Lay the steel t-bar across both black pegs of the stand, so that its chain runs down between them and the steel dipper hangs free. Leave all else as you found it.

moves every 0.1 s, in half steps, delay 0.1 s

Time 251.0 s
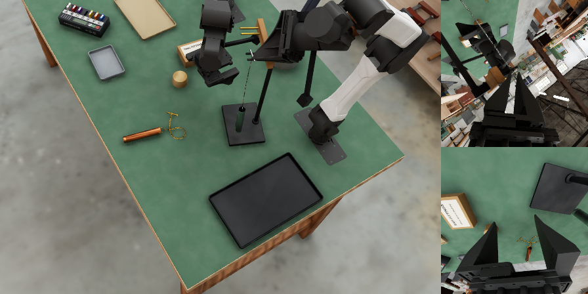C562 R517765452500600505549504413075 L532693409422548539439430464012

L502484474517472493500
L505486462511468495519
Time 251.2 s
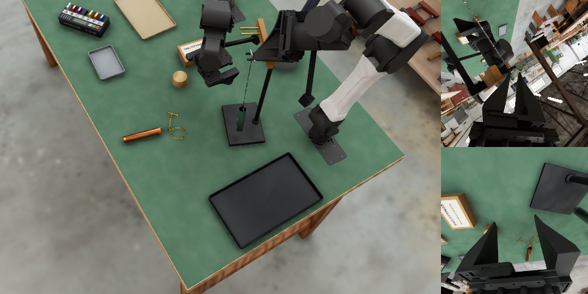C562 R517765452500600505549504413075 L532691407420548536440434455015

L503494448498470496500
L498508434486474495531
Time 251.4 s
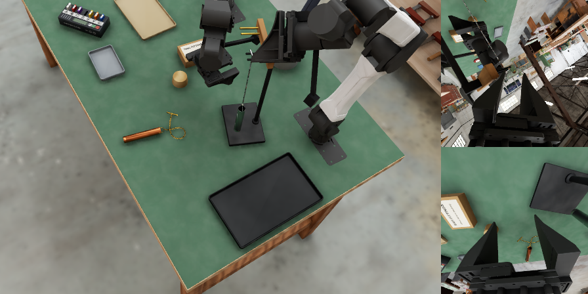C562 R517765452500600505549504413075 L532691403417548528444434449034

L490522429480480493500
L488534427480484490518
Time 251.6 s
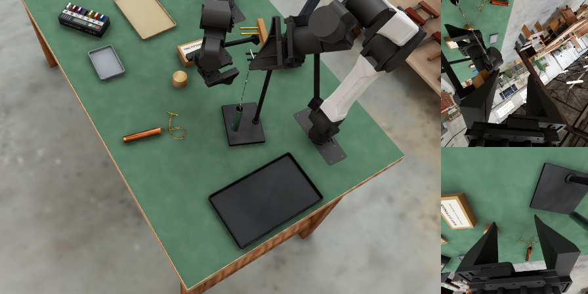C562 R517765452500600505549504413075 L531691397415550520448431451065

L489546440483490485500
L488536455485496489500
